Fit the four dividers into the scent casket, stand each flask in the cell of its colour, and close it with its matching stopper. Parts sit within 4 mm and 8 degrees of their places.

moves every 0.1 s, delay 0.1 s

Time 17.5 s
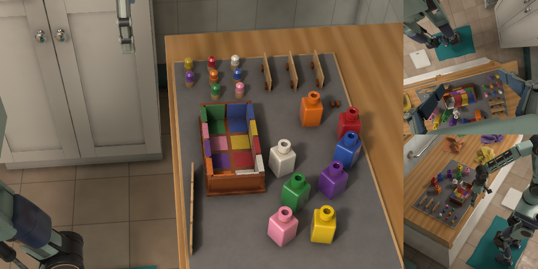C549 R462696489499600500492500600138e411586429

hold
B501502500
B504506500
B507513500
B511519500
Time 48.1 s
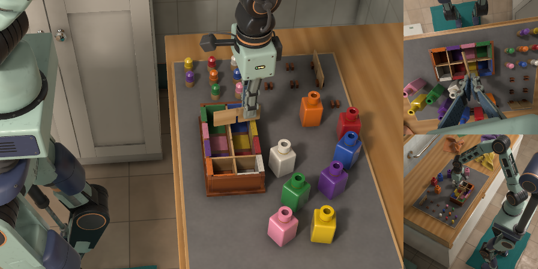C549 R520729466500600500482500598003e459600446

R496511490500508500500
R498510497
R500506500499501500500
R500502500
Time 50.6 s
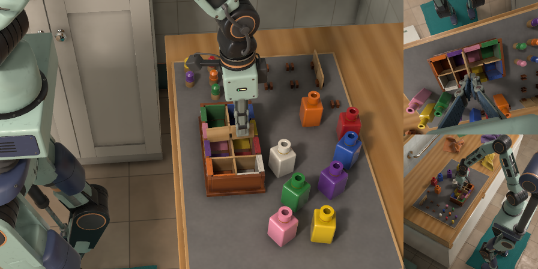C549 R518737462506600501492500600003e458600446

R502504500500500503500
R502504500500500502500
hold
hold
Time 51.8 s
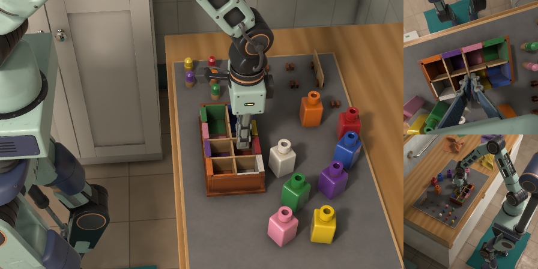C549 R518747462500600500492500600003e467607446

hold
R500503500
hold
R500503500500500500510
R500503500500500500508
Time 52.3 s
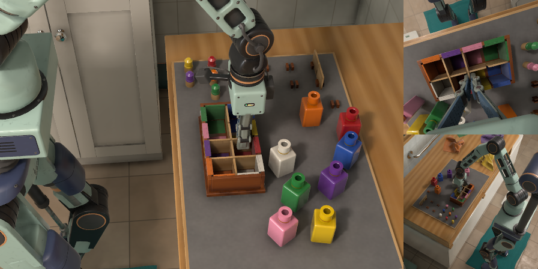C549 R518747462500600500492500600003e467607446

hold
hold
R500498500
R500489500
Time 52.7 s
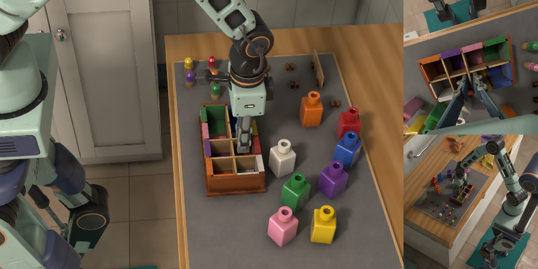C549 R518748462500600500492500600014e468608446

R500478501500499500500
R501468501500494500500
R502463502500488500510
R503463505500484500500
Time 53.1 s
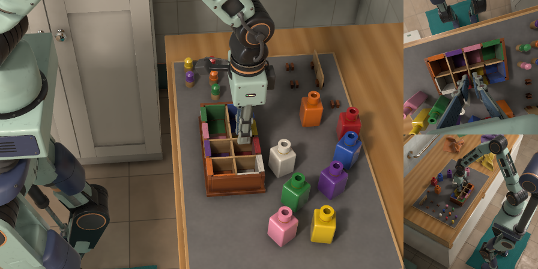C549 R519739462500600500488500599014e462603445

R505464508500482500500
R510469514500482500500
R514477520500482501500
R518491525499483501500
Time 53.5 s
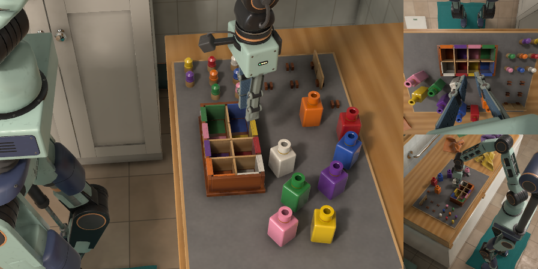C549 R521723466501600500463500593024e455598445

R521503529500482500500e522515503
R521510530500482500500e525518503
R521511530500482500500e525519506
R521512531500482499500
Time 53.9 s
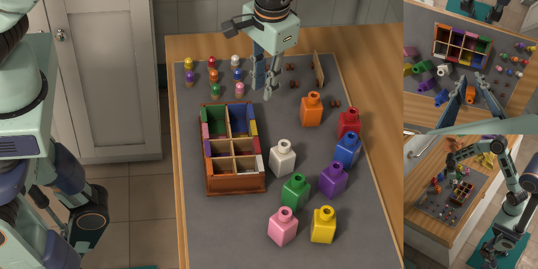C549 R530723478499600500439500579024e464604447

R521512530500482499500
R521511530500482499500
R521511530500482500500
R521512530500482500500
